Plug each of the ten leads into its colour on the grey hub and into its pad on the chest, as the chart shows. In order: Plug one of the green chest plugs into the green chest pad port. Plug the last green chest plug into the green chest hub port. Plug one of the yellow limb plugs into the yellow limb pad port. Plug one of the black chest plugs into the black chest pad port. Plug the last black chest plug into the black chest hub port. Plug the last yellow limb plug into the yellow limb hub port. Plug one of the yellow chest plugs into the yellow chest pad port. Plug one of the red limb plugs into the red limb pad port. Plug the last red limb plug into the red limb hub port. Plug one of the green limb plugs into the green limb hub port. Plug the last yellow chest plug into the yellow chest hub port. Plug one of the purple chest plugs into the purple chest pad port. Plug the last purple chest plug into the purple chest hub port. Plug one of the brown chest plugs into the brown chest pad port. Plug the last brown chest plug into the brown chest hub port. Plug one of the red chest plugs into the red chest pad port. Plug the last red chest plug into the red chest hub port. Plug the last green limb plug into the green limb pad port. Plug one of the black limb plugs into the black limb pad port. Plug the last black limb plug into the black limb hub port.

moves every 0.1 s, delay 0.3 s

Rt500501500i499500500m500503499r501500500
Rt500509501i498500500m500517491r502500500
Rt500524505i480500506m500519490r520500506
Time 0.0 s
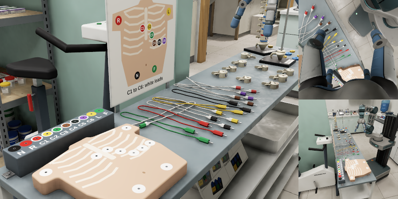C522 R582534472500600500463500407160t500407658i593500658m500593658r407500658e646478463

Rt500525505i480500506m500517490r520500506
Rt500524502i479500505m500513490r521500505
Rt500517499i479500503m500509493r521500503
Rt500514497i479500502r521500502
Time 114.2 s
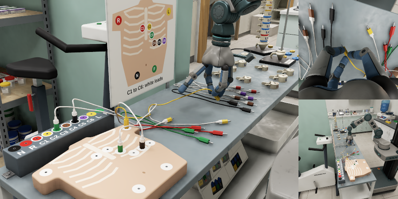C522 R554595504493600498406492467126t500474662i510500654m500618643r490500655e595492456

hold
hold
hold
hold
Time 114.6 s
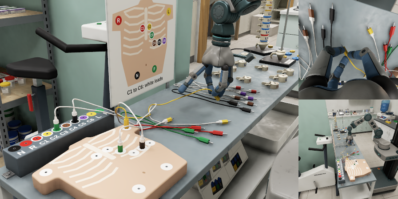C522 R554595504493600498406492467126t500474662i510500654m500618643r490500655e595492456

hold
hold
R499498499499501500500
R492489497499504502500
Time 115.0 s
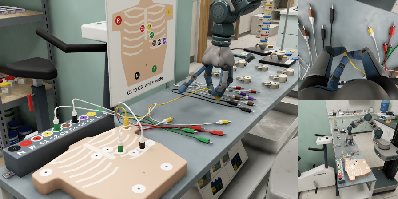C522 R554595504493600498406492467126t500474662i510500654m500618643r490500655e595492456

R484479493499508504500
R476470487499513506500
R470466483499516507500
R466467479499517508500
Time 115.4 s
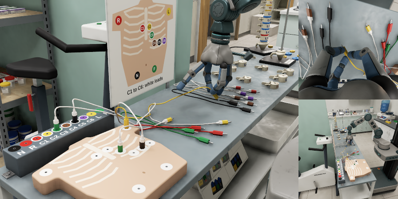C522 R551591503490599497404489473126t500474662i510500654m500618643r490500655e596490455

R464470475499517508500
R463475471500518509500
R462481469500518509500
R462487466501517509500
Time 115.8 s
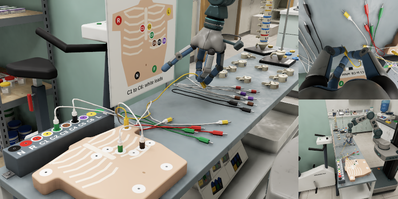C522 R537577494479598500402479496126t500474662i510500654m500618643r490500655e597485446

R462491464502517508500e500495479
R462493463502517508500
R463495462502516508500
R461496462503516508500
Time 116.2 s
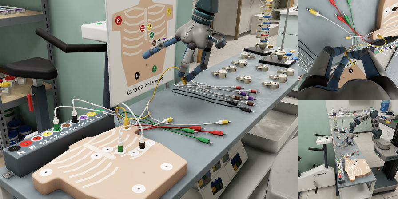C522 R521571480468594509408467521126t500474662i510500654m500618643r490500655e597481437

R461496462504516507500
R460496464505517507500
R457497469505517507500
R453497478506518507500
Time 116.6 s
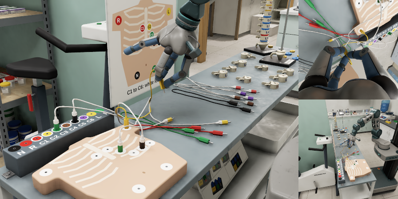C522 R505569464461590522420455540126t500474662i510500654m500618643r490500655e592480430

R450498489506519507500
R448499502507519507500
R449500514507518506500
R452503520507517505500e441526491
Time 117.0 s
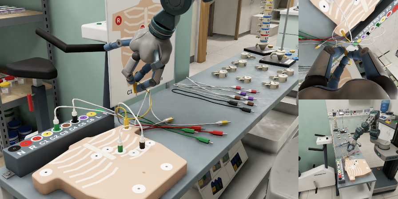C522 R485567454460583539438444555126t500474662i510500654m500618643r489500655e574482425

R457508521507516504500
R470516516505511503500
R482522511503505502500
R493526507
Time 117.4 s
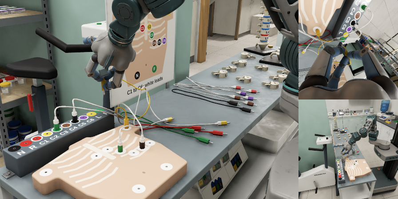C522 R465569461467576556457435563126t500474662i510500654m500618643r489500655e549492420

R498528504
R499527502
R498523503
R496513506
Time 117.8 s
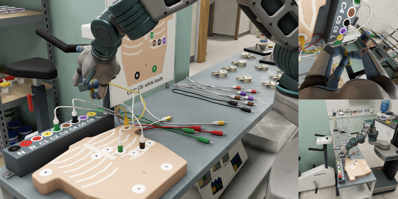C522 R460579464468574559462433563125t500474662i510500654m500618643r489500655e541498420

R494504508
R495500506
hold
hold
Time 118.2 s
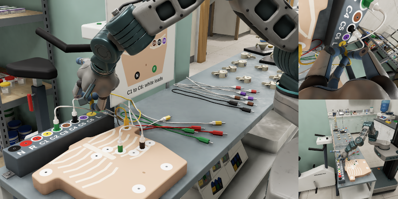C522 R458585466468574559462433563125t500474662i510500654m500618643r489500655e538501420

hold
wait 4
R500500501495500499500
R500501501491499498500
R500501502491499498500
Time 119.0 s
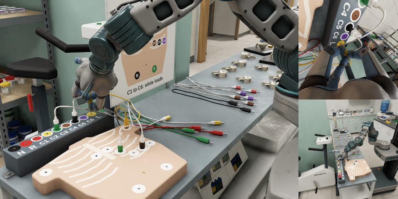C522 R458585466468574559461433563125t500474662i510500654m500618643r489500655e537502421

R500503501494500498500
R500504500
R500506501
R500506500
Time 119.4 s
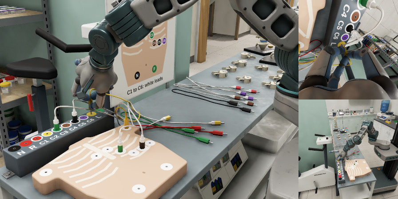C522 R458586467469581551459441569125t500474662i510500654m500618643r489500655e538501424

R500508500
hold
hold
R501503500
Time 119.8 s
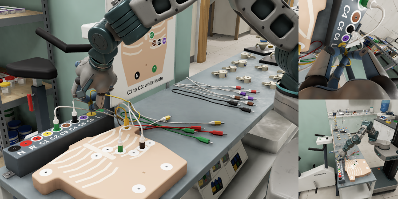C522 R458587467470581550460441570125t500474662i509500654m500618643r489500654e538501425

R501499500
R500496500
R500493500
R500493500
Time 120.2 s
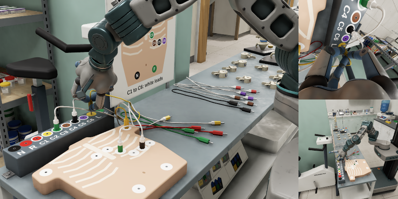C522 R458586467470581550459442570125t500474662i509500653m500618643r489500654e538501425

hold
hold
hold
hold
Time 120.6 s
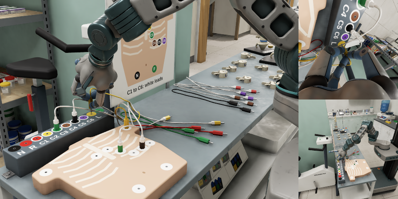C522 R458584467470581550459442570125t500474662i510500654m500618643r489500654e539500425

R499502499504500500500
R499505499507501500500
R499506498
R501507500502500500500
R501507502
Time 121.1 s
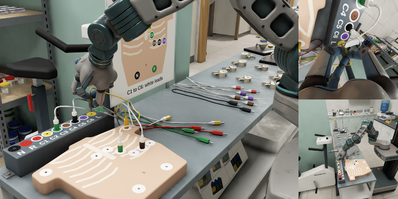C522 R458585467470580553459439568125t500474662i510500654m500618643r489500654e537501423

R501507500
R500507500
hold
hold
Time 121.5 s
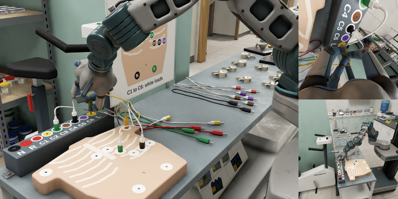C522 R457587467470577555460437566125t500474662i509500653m500618643r489500654e536502422

hold
R501503500
R501498501
R500495501
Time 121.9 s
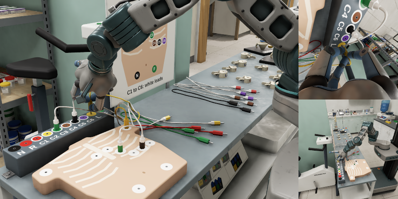C522 R457587466469577555460437566125t500474662i509500653m500618643r489500654e536502422

R500492501
R500493500
hold
hold
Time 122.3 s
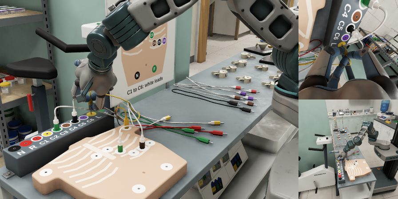C522 R458585467470578555459437566125t500474662i509500653m500618643r489500654e537501422

hold
R500503500503501500500
R500506500505502499500
R499508499e495511496
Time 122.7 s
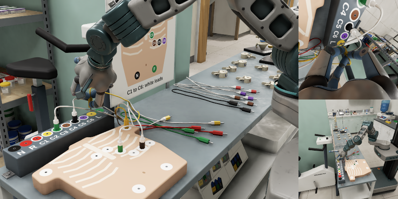C522 R458584467470578555459437566125t500474662i509500653m500618643r489500654e537500422

R500507500e497507499
R502506501e498503500
R499506499
R500504501
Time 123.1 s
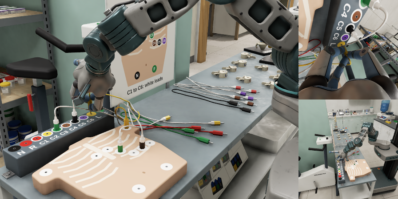C522 R458587467472576559460435564125t500474662i509500653m500618643r489500654e535503421

hold
hold
hold
R500501501496500497500
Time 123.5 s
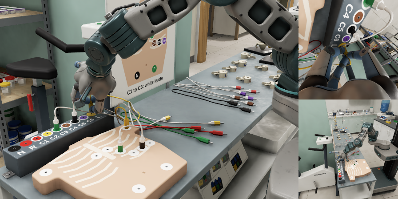C522 R458588467472576559460435564125t500474662i509500653m500618643r489500654e534504421

R499501502490500494500
R498501502484501491500
R499502502480501489500
R499502502481501490500
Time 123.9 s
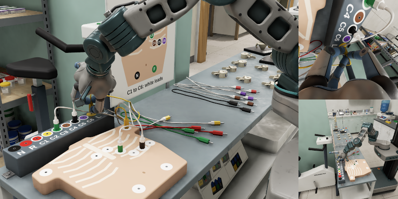C522 R458588467475580554458441568125t500474662i509500653m500618643r489500654e534503423

R499502503484501492500
R499504502490501495500
R500508502495500498500
R501512501
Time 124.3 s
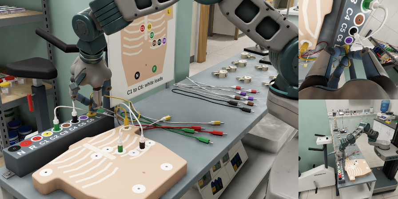C522 R457589467488594532452466581124t500475661i509500653m500618643r489500654e530505430

R500514502
R501513501500500499500
R502511501i494500497
R502506501r508500496
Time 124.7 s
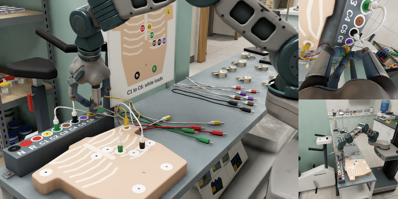C522 R457590467489595528452470582124t500475661i508500652m500618643r489500654e529506431

R502501500
R502500500
hold
hold
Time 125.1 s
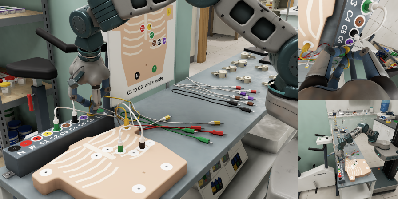C522 R457590467490595528452470582124t500475661i509500652m500618643r489500654e529506431

R501501501
Rt500494498i506500500r494500500
Rt500491498
Rt500492498i506500500r494500500
Rt500490498i506500500r494500500
